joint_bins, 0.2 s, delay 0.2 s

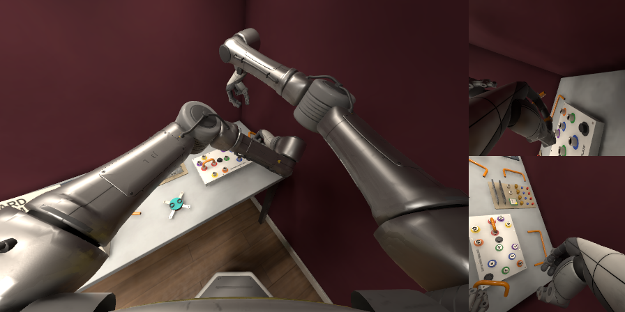R joints 87 18 -55 51 71 -86 -19, 802 -44 1094, -4 -44 -90, 46 79 -40, 29, tips 15 28 134, 26 73 135, 7 74 135, -11 44 71. L joints 91 -1 -108 73 47 -98 97, 678 -101 932, 22 58 -79, -96 -3 -28, 0, tips 18 -41 122, 20 -62 123, 7 -48 68, -11 -46 60. Torso joints 758. Base. Camera 137 -2 1456, 68 0 -74, -1 -100 0

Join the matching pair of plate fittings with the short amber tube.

126 123 122 136 119 135 131 72 128 128 128 128 128 128 128 128 128 128 128 128 132 132 110 126 121 133 115 0 128 128 128 128 128 128 128 128 128 128 128 128 129 128 128 128
